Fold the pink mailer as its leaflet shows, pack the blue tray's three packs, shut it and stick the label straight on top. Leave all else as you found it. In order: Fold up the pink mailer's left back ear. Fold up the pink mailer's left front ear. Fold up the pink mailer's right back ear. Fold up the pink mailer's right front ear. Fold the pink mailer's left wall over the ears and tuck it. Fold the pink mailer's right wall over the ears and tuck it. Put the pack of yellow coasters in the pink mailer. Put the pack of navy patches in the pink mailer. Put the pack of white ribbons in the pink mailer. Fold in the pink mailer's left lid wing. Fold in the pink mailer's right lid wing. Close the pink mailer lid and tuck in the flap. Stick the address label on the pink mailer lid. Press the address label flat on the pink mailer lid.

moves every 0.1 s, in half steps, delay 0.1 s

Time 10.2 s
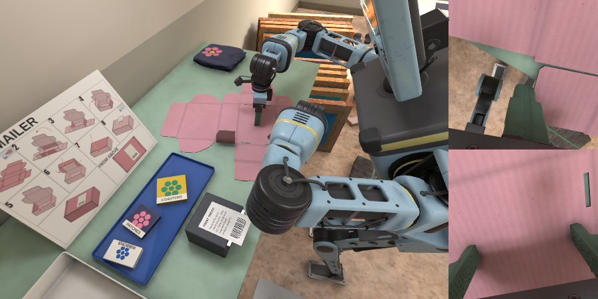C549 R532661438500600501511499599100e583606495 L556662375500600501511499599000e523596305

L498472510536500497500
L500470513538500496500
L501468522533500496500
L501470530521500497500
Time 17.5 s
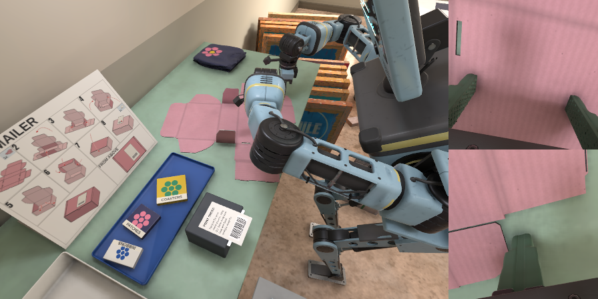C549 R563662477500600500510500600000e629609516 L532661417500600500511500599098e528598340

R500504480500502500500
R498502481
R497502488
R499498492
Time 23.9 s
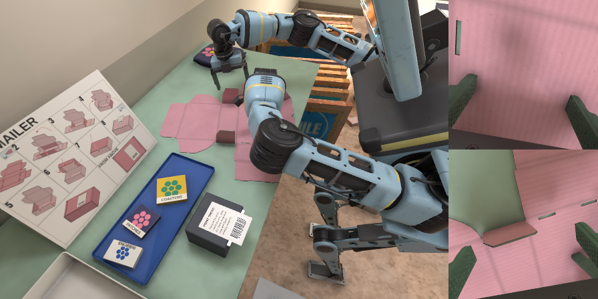C549 R509642461525597498596475490110e571593477 L531661416500600500511500599098e528598340

R533494500
R536478497
R536478497
R539480498
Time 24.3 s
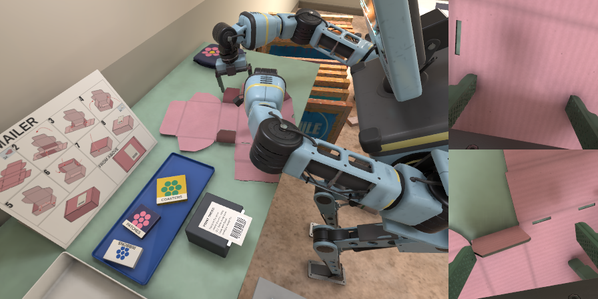C549 R514643460523597498597477490110e575592484 L532661417500600500511500599099e528598340

R542482496
R547486496
R548490496
R551496497e532492527
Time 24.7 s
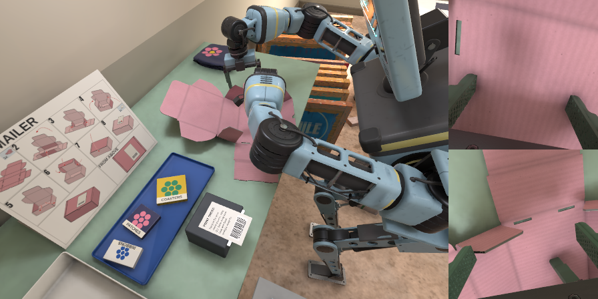C549 R522638460522597498597478490110e581590489 L532661417500600500512500599099e528598340

R553502496e535494528
R557508496e532498527
R559512495
R556520497
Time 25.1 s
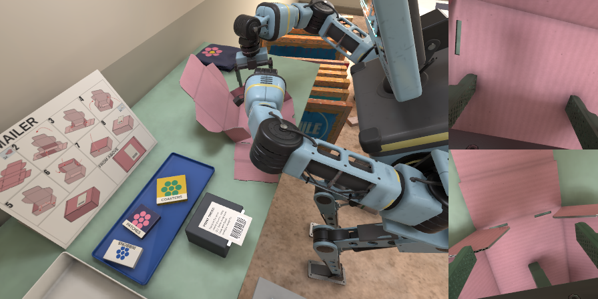C549 R533637458522598498597478490110e588588496 L532661417500600500512500599099e528598340

R549528497498500496500
R534530498500500504500
R518526501502500510500
R507520501501500508500
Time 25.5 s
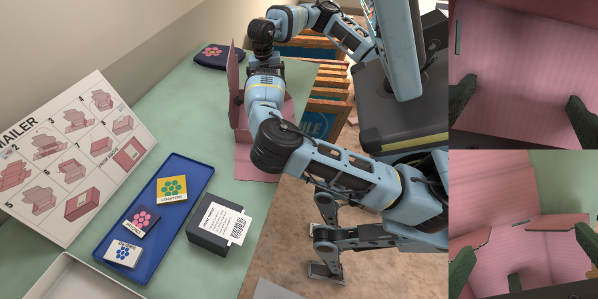C549 R543640457519598498598481490109e596590501 L532661417500600500512500599099e528598340

R499514503500500504500
R484508503500500504500
R467504504501500506500
R459504506501500513500
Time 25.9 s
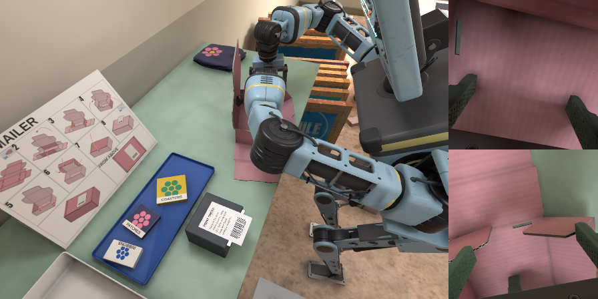C549 R543641458512599499599488490110e598590503 L532661417500600500512500599099e528598340

R460508505500500515500
R476514504501500513500
R490516502501498508484
R495522502
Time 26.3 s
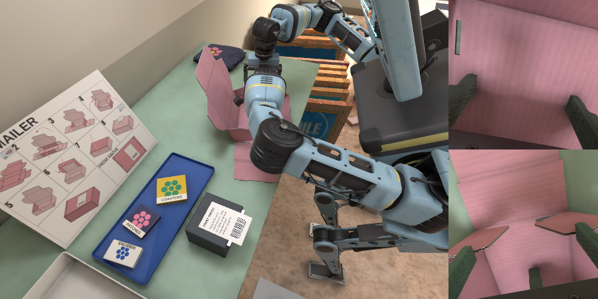C549 R536640458501600500599498489110e597590503 L532661417500600500512500599099e528598340

R495526502501500502472
R495526502
R496526502500500500484
R496528502
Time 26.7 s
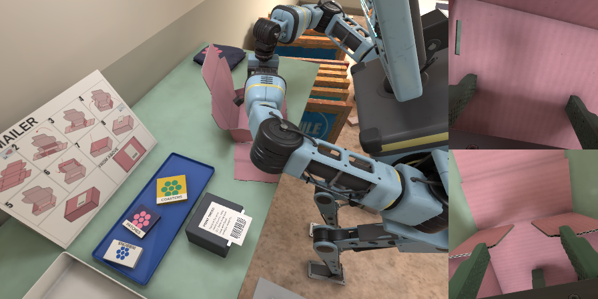C549 R535641458499600500599501489077e598591503 L532661417500600500512500599099e528598340

R496526502499500498487
R499528503
R497526503499500498492
R497526503
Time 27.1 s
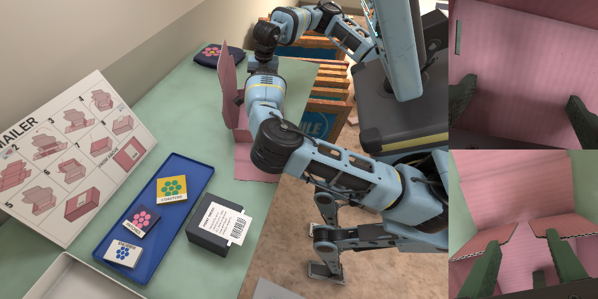C549 R535643458499600500599501489050e598592503 L532661417500600500512500599099e528598340

R495524502
hold
hold
R497524503501500497490 L500500500
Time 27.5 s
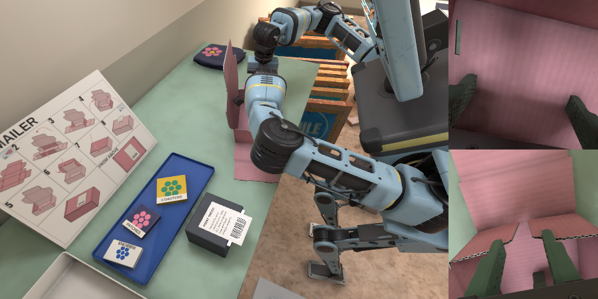C549 R535644458499600500599501489041e598592503 L532661417500600500512500599099e528598340

R497526503 L499474498499500498460
R496522502 L499428492500500500460
R496522502 L497394479500498500460e504444476
R496524502 L493396455500498500460e501438453
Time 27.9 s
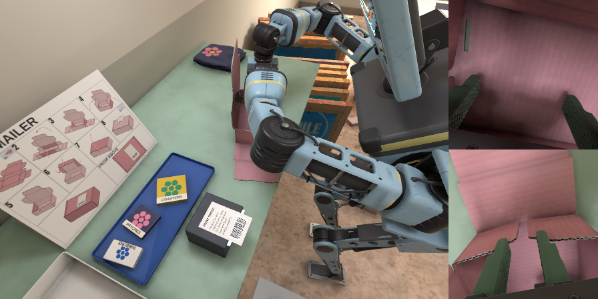C549 R535644458499600500599501489030e597592503 L532657416500600500512500599091e528595339

L487420429500500500460
L485460404500500500460
R497524503 L483494385499500498460
L482508379e490508377
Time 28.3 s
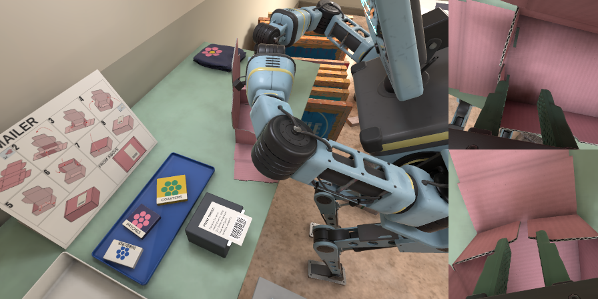C549 R535645458499600500599501489029e597592503 L530636401499600500511500599026e527585324

L481512377e501506377
L482512379
R496524502 L480518379
L483540389
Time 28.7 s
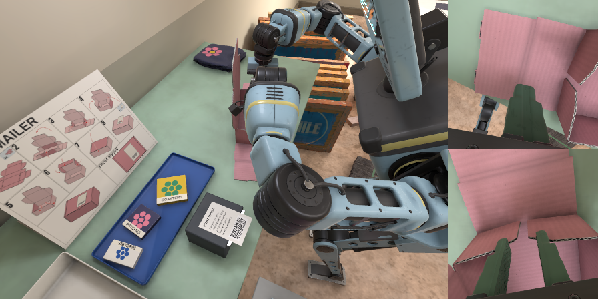C549 R535645458499600500599501489029e597592503 L527638374500600501511499599000e527587297

L486564405
L490594443e513542446
L493608479
L497580497
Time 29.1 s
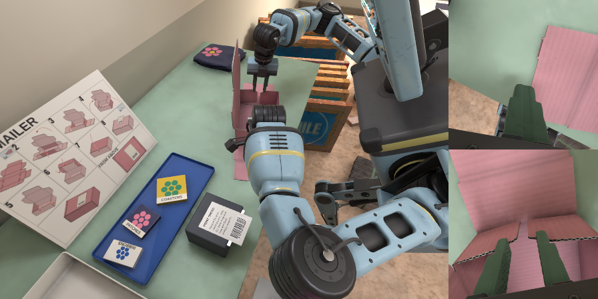C549 R535645458499600500599501489029e597592503 L525651354500600501511499599000e531596277

L498542501
L497516503
hold
hold
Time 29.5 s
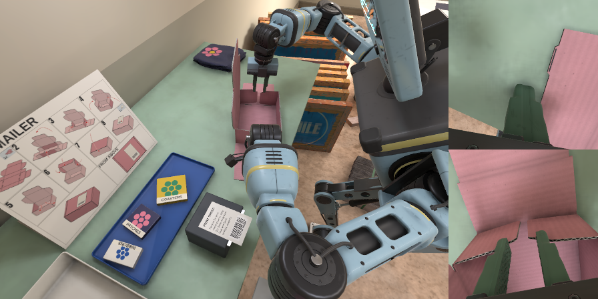C549 R535645458499600500599501489029e597592503 L525662354500600500511500599000e530601277

L498506514
L500504524500502500500
L501504526
L499502516
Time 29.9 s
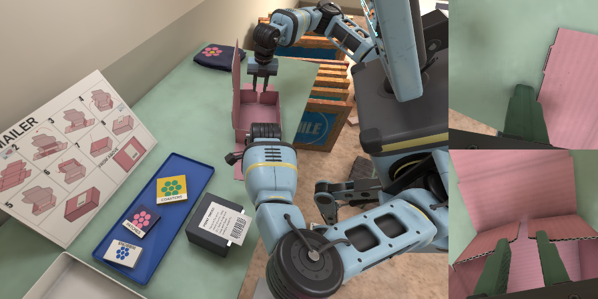C549 R535645458499600500599501489029e597592503 L525662355500600500512500599000e529601279

L497498508502500499500
L497492508506500499500
L497484508519500498500
L498478510529500496500
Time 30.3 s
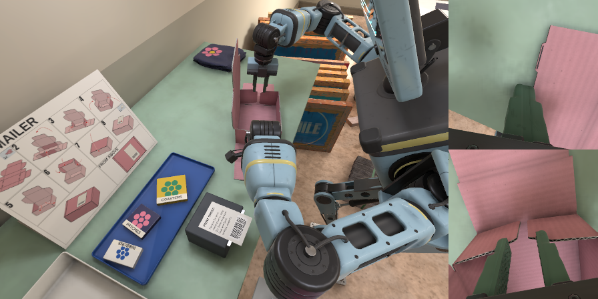C549 R535645458499600500599501489029e597592503 L525661357500600501512499599000e529601280

L499476512537500494500
L500474515541500494500
L500476520541500494500
L501478522540500495500e529516454
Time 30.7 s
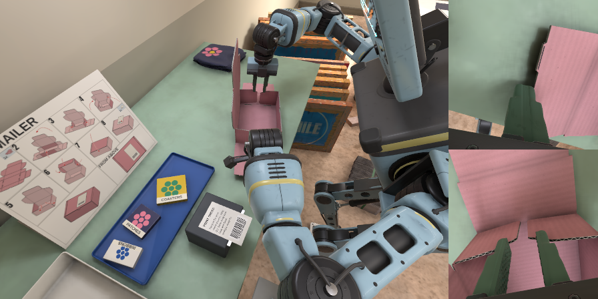C549 R535645458499600500599501489029e597592503 L525656358503597525511475596000e534604268

L500484524533500496500e523510468
L501492526527502497500
L501498530521502497500
L502502528514500498500
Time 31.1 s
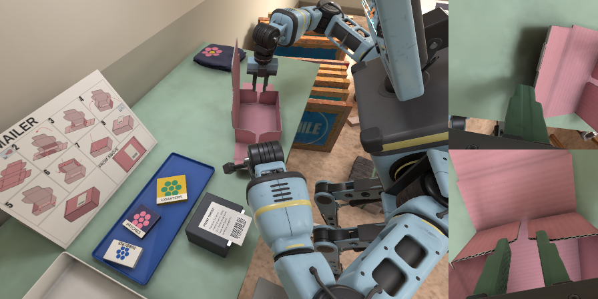C549 R534644458499600500599502489029e597592503 L525652361505588547511453587000e540607261

L502502523
hold
hold
hold
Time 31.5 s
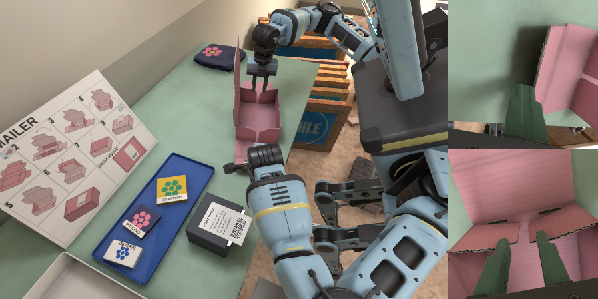C549 R534645458499600500599501489029e597592503 L526652364506585552510447584000e539609261

hold
L500480515
L502458528
L503448540
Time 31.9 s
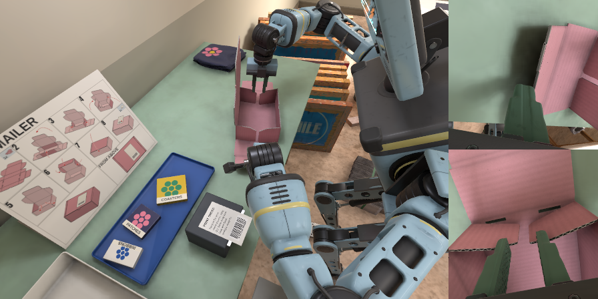C549 R534645458499600500599501489029e597592503 L526651365506585552510447584000e539608261

L504448547500500500522
L505454546
L506464541502500499540e482474537
L503476536
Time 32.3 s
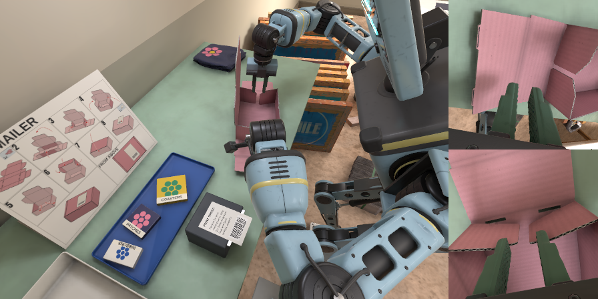C549 R534645458499600500599501489029e597592503 L527640373506585552510447584020e534603269

L503484536500500500535
L501492537502500499500
L503498540504500498500
L504496553504500500500
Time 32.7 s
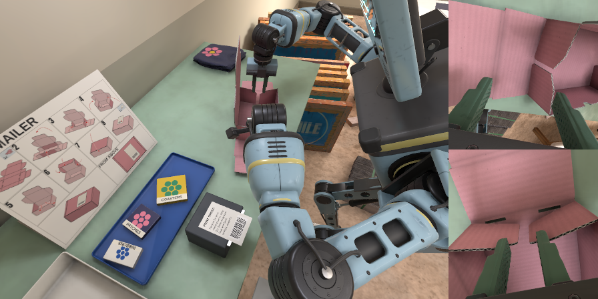C549 R534645458499600500599501489029e597593503 L528636380506585553510447584067e531600276

L507496565506500499500
L507506563511500500500
L506520552514500498500e490512526
L504530542506500499497e490512526
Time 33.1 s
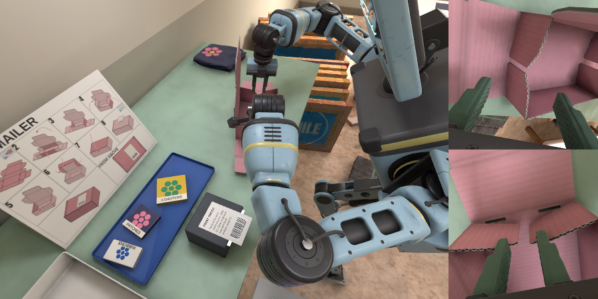C549 R534645458499600500599501489029e597593503 L529636393507582557510442581070e527601286

L503534536494500501500e488504541
L502534528479500503496e488486556
L501532522469500505490
L498536514466496511500
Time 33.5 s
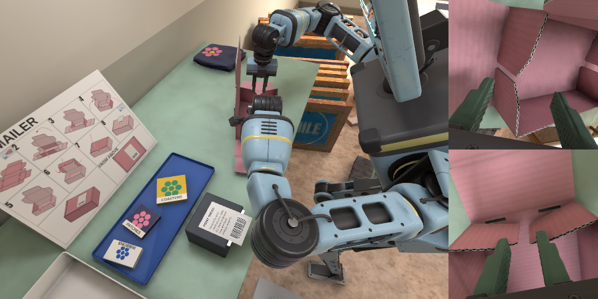C549 R534645458499600500599501489029e597593503 L530643401507584554510445583063e524601294

L496540506465492520494
L494534501471490528500
L494528496476490535493
L493524494476490539500
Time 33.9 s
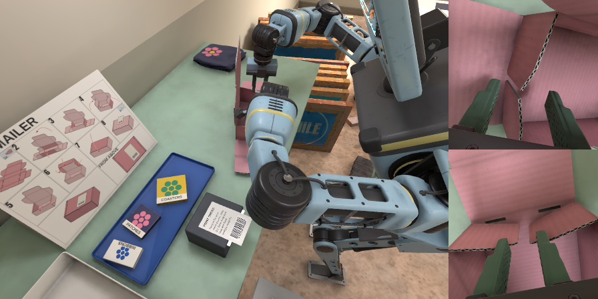C549 R534645458499600500599501489029e597592503 L530650403492594532511469594051e524594309

L493520494476492539488e514456560
L493516494477494537500
L494510492478496534487
L495502489484498527500
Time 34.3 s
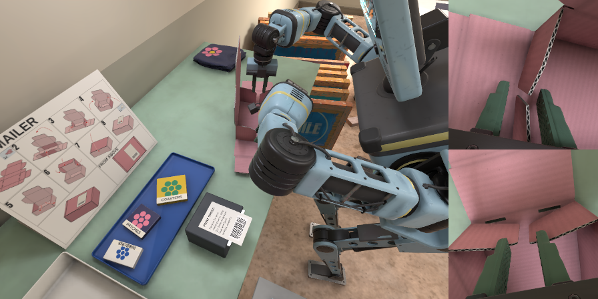C549 R534645458499600500599501489029e597593503 L529655401467593517512487598032e526586322

L494496487490500518494
L495498489495500509500
L498502495497500503495
hold
